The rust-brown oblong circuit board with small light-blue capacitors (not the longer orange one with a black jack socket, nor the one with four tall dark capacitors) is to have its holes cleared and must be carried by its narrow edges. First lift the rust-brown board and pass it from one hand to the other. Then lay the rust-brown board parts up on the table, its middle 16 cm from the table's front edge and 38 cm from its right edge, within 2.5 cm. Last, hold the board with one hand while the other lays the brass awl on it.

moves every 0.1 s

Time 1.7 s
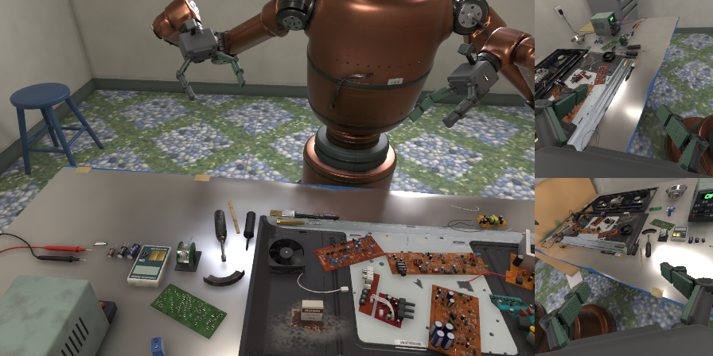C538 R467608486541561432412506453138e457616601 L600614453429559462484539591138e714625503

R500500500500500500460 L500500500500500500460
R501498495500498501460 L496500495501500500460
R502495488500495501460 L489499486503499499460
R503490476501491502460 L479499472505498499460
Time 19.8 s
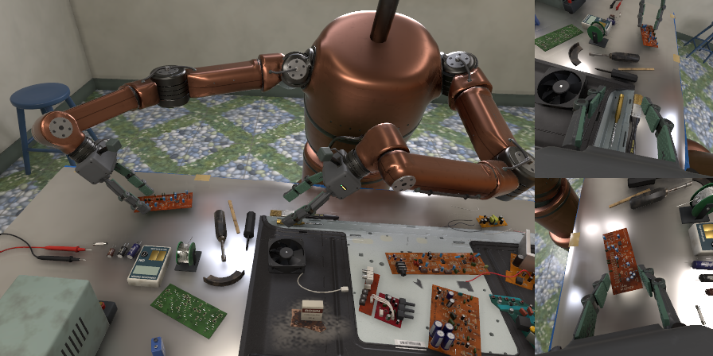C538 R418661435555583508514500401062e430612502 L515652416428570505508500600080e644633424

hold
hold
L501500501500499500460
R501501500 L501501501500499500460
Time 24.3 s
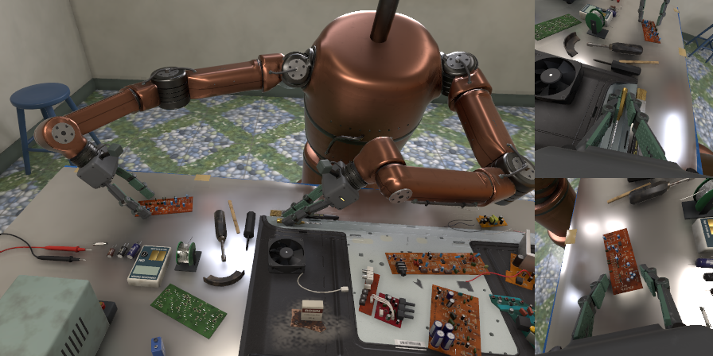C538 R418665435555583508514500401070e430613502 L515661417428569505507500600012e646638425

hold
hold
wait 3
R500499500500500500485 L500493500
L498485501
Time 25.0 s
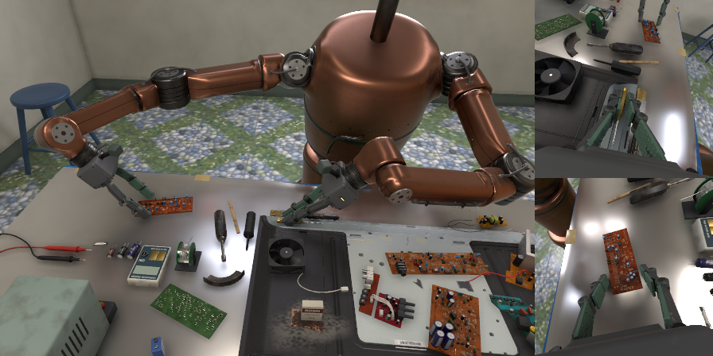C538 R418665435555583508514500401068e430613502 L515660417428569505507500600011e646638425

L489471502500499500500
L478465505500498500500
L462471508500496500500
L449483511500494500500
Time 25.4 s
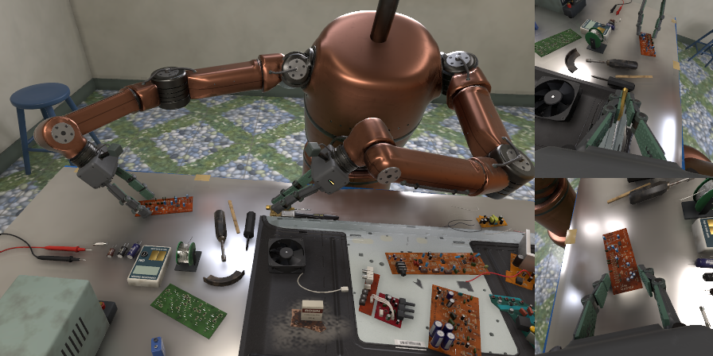C538 R418665435555583508514500401062e430613502 L506650418428570503504500600011e638631423

L442493513500493500500
R501500501500500500504 L440497513499493500500
L439498512499493500500
L439499512499493500500
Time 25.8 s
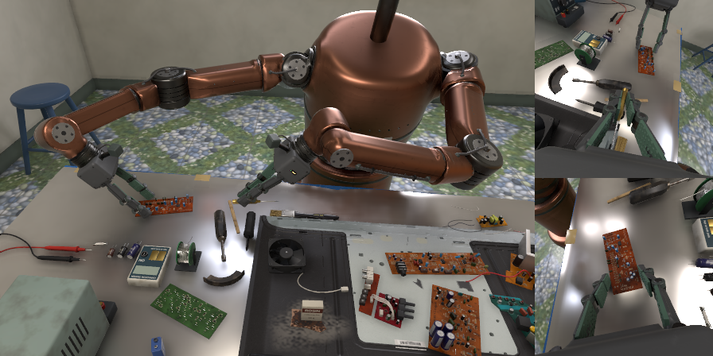C538 R418665435555583508514500401062e430613502 L484649423429570497496500600011e618625425

L439499512500493501500
L439499513500493501500
L440500513499493501500
L440502513499493501500
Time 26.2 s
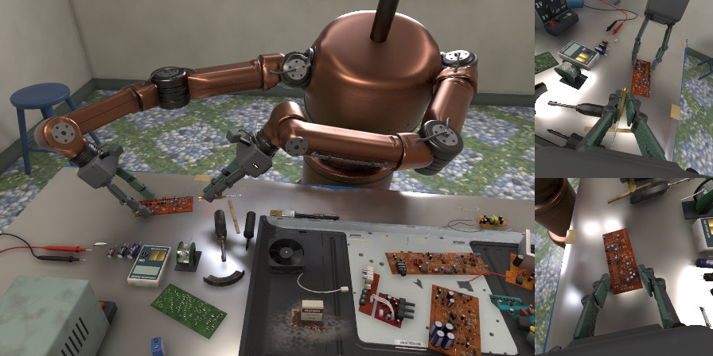C538 R418665435555583508514500401062e430613502 L463649427429570492488499599011e598620432

L441508513499494501500
L442514512499495501500
L449520510499496501500
L458523508
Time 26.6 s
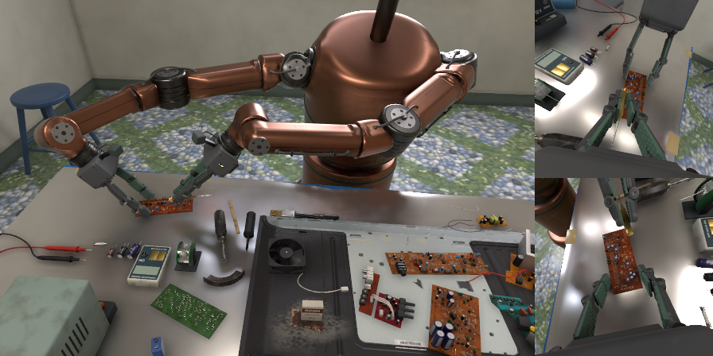C538 R418665435555583508514500401062e430613502 L443654431430570488483499599011e578616445

L471520506
L482515504
L491508502
hold
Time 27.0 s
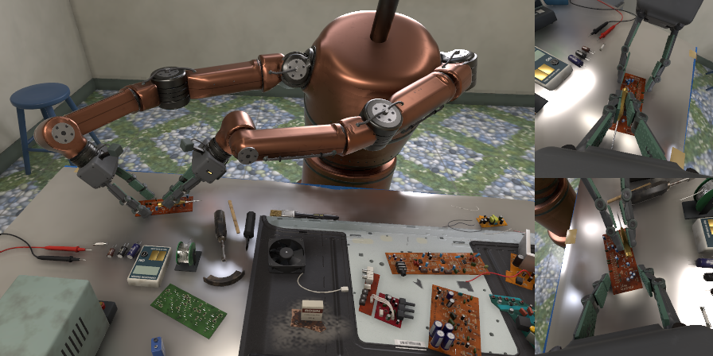C538 R418665435555583508514500401062e430613502 L437660432430570487482500598011e569617454

hold
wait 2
L501501500
L501503499500499500500
L501504499
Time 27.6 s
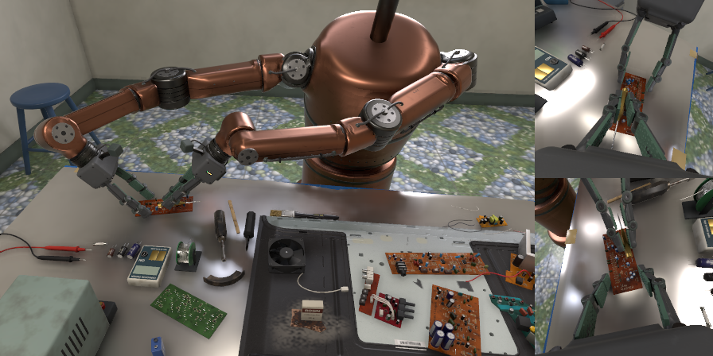C538 R418665435555583508514500401062e430613502 L437661432430570487482500598011e569617454

L500505500
L500505501
L500505501
L501504501
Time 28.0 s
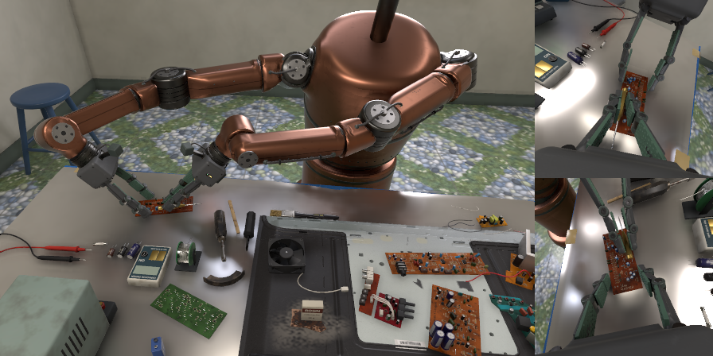C538 R418665435555583508514500401062e430613502 L436663432430570486481500598011e569618455

L501504500
L501504500
L501503500
L501503501
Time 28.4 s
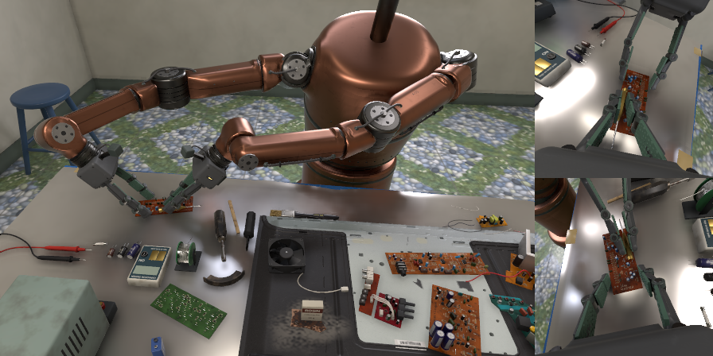C538 R418665435555583508514500401062e430613502 L437664432430570487481500598011e569619455

L501503501
L501504500
L501499500
R501499500
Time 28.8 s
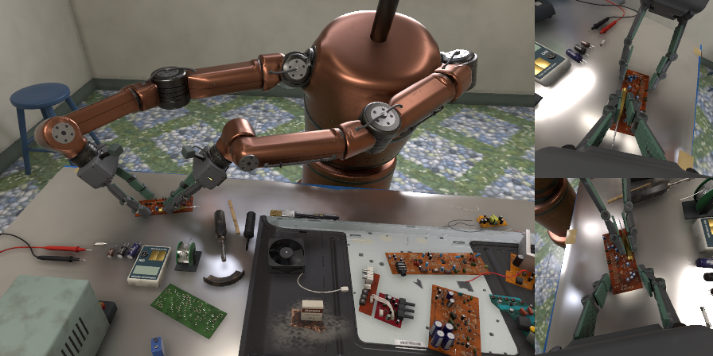C538 R418665435555583508514500401062e430613502 L437664432429569486481500598011e569619455

hold
hold
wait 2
L500499501500500501510
L500499501500500501506
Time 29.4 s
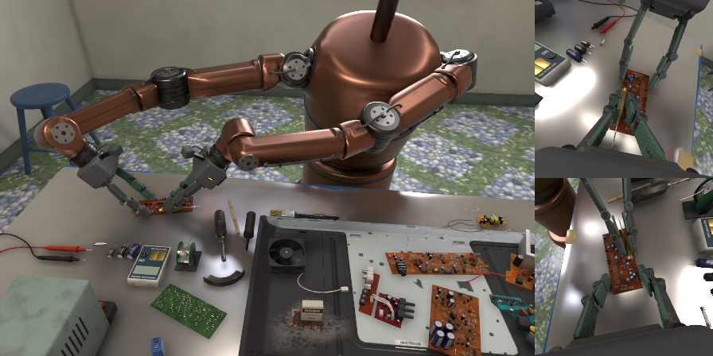C538 R418665435555583508514500401062e430613502 L437664432429570487481500598012e569619455

hold
hold
L501498500
L502493500
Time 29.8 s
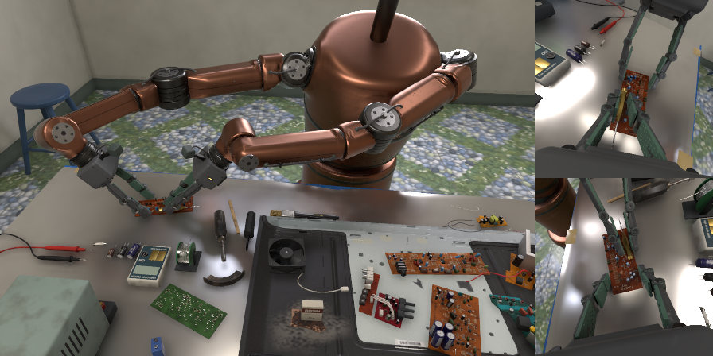C538 R418665435555583508514500401062e430613502 L437664432429569487481500598018e570619454

L504485501
L509474502
L518467503
L529463505
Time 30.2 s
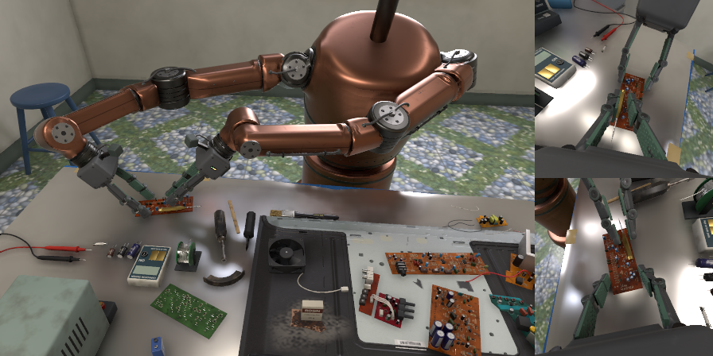C538 R418665435555583508514500401062e430613502 L440655433429569486481500598018e573616450

L538463507
L542464508
L540469508
L531476506
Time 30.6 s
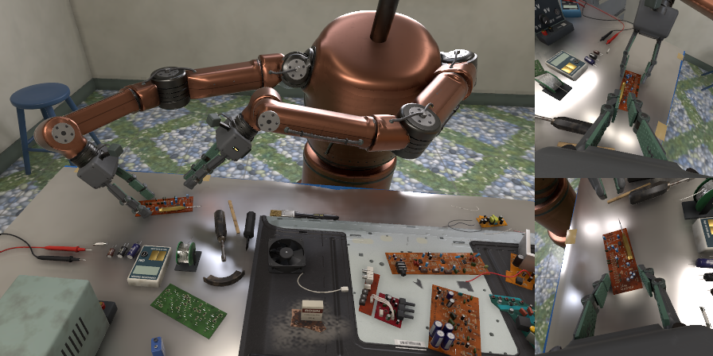C538 R418665435555583508514500401062e430613502 L452645435429569486481500598018e586612438

L520484505
L510491503
hold
hold
